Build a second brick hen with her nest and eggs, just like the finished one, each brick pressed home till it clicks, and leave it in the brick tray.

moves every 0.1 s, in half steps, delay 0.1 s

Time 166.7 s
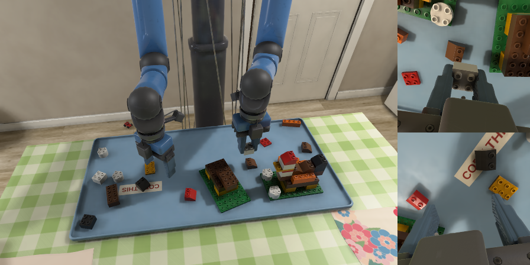C544 R462647370501600500416500554072e460609443 L530646380500600501403501475030e555607449

R397526512500466500500 L452494416498486501500
R405528511500468500500 L457496422498486501500
R416528511501472502500 L464498433498488501500
R432528509499478503500 L471502445498490501500
R448528504498482501500 L477506455500492500500
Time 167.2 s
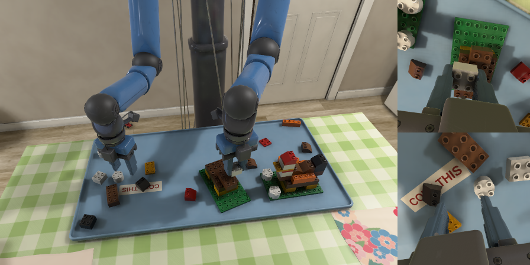C544 R437654374501600500404501529046e453610447 L519644361500600500407500463030e547596432

R466526501501488502500 L485510469
R480522499501494502500 L492516482
R492514497
R499508498
hold
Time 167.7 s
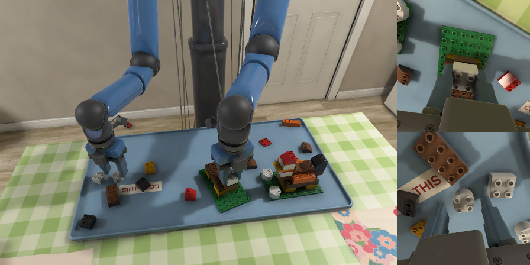C544 R431658374500600500403500523046e452610447 L517645358500600500408501461030e546592428

hold
R500506496 L497508497500498500500
R501510497500502500500 L496510500
R501512497 L497510499
R500516496 L500510494
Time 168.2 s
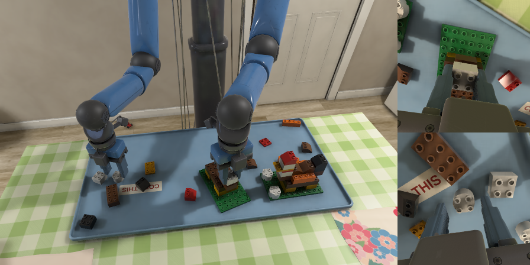C544 R432659375500600500403500524046e452610448 L517646359500600500408500460030e546593429

R500518496 L501512493
R500518496 L501512493
R500520496 L497516493
R500518496 L495520493
R500514496 L498528494
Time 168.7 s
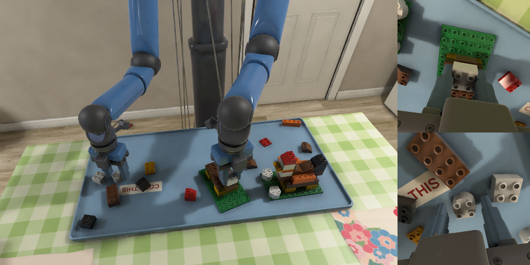C544 R432662375500600500403500523046e452610448 L517647358500600500408500460030e545593428

R500512494 L500536496
L500538496
L500536496
R498508490 L500526496
L500518496
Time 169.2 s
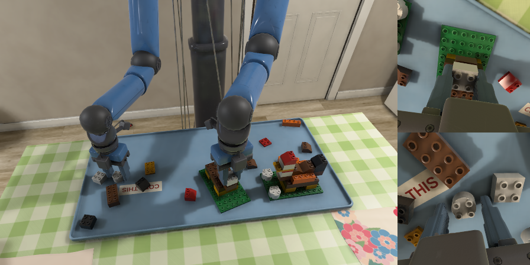C544 R432663375500600499403500524046e452610448 L517647358500600499408500460030e546593428

L498516496
hold
hold
hold
hold
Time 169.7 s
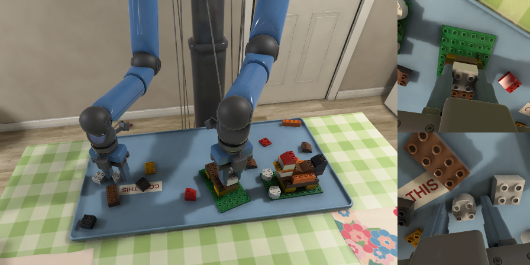C544 R432663375500600500403500524046e452610448 L517647358500600499408500460030e546593429

hold
R499508492
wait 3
L500508494
L498500494
hold
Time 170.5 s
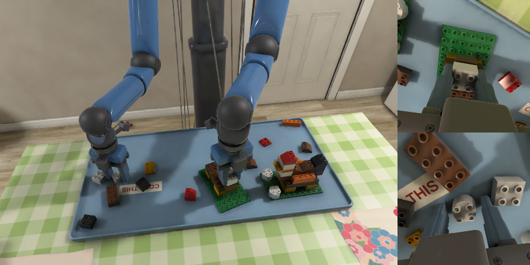C544 R432663374500600500403500524046e452610448 L517647358500600500408500461030e546593429

L498504494500502500500
L498510494
L497514493
L496514495
L497516497
